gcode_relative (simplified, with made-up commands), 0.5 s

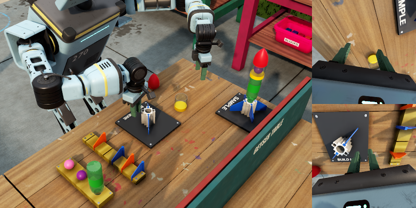R 501 -130 134, 0 0 -100, 12 -99 0, 22. L 562 257 132, 1 0 -100, 75 -66 1, 70. Base. Camera 1185 -928 1105, -44 60 -66, 80 61 2

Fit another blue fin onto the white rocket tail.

T1 G91 G1 X24.9 Y-96.1 Z-7.2 A0.5 B0.1 C47.9 S21.7
